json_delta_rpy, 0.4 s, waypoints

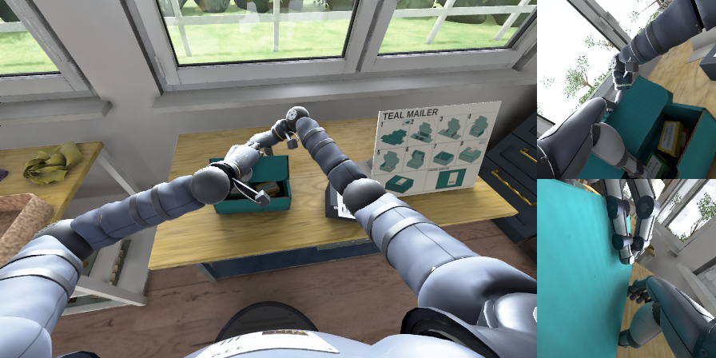R 632 -14 816, -3 18 -98, 10 98 17, 65, tips 14 6 124, 20 86 126, 4 87 125, -12 87 121, -27 89 109. L 520 2 903, 43 -7 -90, -77 49 -41, 96, tips 17 16 122, 20 -106 124, 4 -102 125, -12 -102 122, -28 -100 104. Base. Head -6 50. Camera 125 -7 1333, 63 -7 -77, -10 -99 0

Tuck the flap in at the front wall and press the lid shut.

{"right": {"position": {"x": -0.2, "y": 0.6, "z": -0.8}, "rotation": {"roll": 0.2, "pitch": 0.2, "yaw": -0.2}, "grip": 0.67, "thumb": {"thumb_x": 2.4, "thumb_y": 0.5, "thumb_z": 0.2}, "index": {"index_x": 0.8, "index_y": -0.9, "index_z": -0.7}, "middle": {"middle_x": 0.0, "middle_y": 0.1, "middle_z": 0.0}, "ring": {"ring_x": -0.2, "ring_y": 0.2, "ring_z": 0.1}, "little": {"little_x": 0.0, "little_y": 0.5, "little_z": 0.2}}, "left": {"position": {"x": 8.4, "y": -2.0, "z": -27.1}, "rotation": {"roll": 8.2, "pitch": 3.3, "yaw": 2.0}, "grip": 0.85, "thumb": {"thumb_x": -1.9, "thumb_y": -14.4, "thumb_z": 4.2}, "index": {"index_x": 1.2, "index_y": 7.9, "index_z": 2.3}, "middle": {"middle_x": 0.0, "middle_y": 3.0, "middle_z": 0.0}, "ring": {"ring_x": 0.0, "ring_y": 4.0, "ring_z": 0.0}, "little": {"little_x": 0.0, "little_y": 1.9, "little_z": 0.9}}}
